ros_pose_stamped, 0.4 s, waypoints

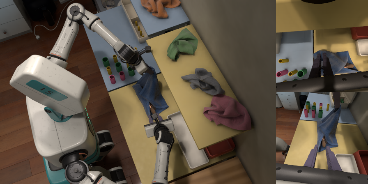R 438 -32 122, 7 71 -71, 99 -10 -1, 30. L 511 199 173, 41 4 -91, 9 -100 0, 8. Base. Camera 267 -600 1515, 9 46 -88, 93 -35 -9
right_pose: {position: {x: 0.4376, y: -0.0315, z: 0.1218}, orientation: {x: -0.687, y: -0.617, z: -0.284, w: 0.259}}
right_gripper: {position: 0.0298}
left_pose: {position: {x: 0.5110, y: 0.1994, z: 0.1732}, orientation: {x: -0.977, y: -0.043, z: -0.210, w: 0.010}}
left_gripper: {position: 0.0075}
base: {forward: 0.0000, left: 0.0000, turn_left: 0.000}

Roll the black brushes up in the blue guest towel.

right_pose: {position: {x: 0.4374, y: -0.0313, z: 0.1218}, orientation: {x: -0.687, y: -0.617, z: -0.283, w: 0.259}}
left_pose: {position: {x: 0.5589, y: 0.2044, z: 0.1379}, orientation: {x: -0.960, y: -0.035, z: -0.279, w: 0.010}}
left_gripper: {position: 0.0063}
base: {forward: 0.0002, left: 0.0000, turn_left: 0.000}
